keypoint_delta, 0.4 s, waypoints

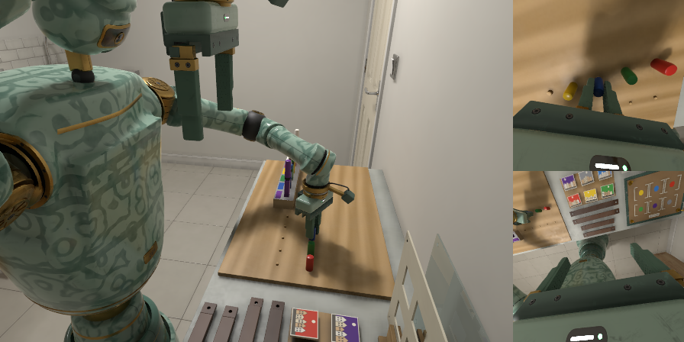R -56 113 398, 0 100 0, -20 0 -98, 110. L 150 543 746, 1 100 0, -66 1 -75, 17. Base. Camera 590, 0 43 90, 100 1 0

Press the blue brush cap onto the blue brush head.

R500500500 L485380596503499504494500494 B500500500
